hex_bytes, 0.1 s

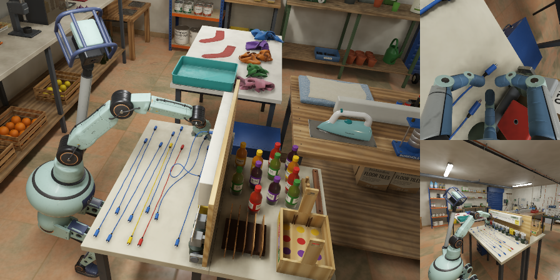R 57 1119 1534, 19 83 53, 96 -28 9, 20, tips 0 -18 132, 15 9 133, -16 9 133. Base. Camera 1165, 5 60 80, 100 -8 0

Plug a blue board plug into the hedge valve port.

81280386F800800800DBA800800800800800800800800800800800800
